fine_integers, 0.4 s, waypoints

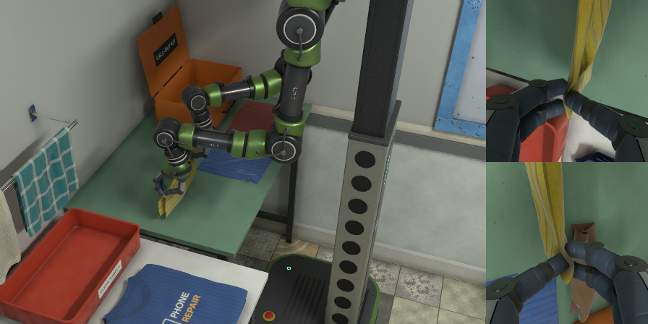R 470 96 127, 40 0 -91, 91 3 40, 0, tips 0 -5 141, 12 6 144, -12 5 143. L 467 300 128, 41 -1 -91, -91 -3 -41, 0, tips 0 6 141, 12 -7 144, -12 -8 144. Base. Camera -278 1647 1401, 27 -75 -60, -94 -34 1
46960,9621,12682,19560,20190,4088,0,0,-549,14128,1151,629,14388,-1152,544,14341,46676,30007,12754,-20224,19687,-4374,0,0,627,14144,1152,-744,14434,-1151,-778,14418,0,0,0

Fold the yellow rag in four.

46944,9596,12674,19560,20193,4088,0,0,1052,13224,1152,-680,13759,-1152,-684,13744,46675,30038,12748,-20219,19688,-4369,0,0,-998,13254,1152,660,13788,-1152,511,13777,7,-1,0
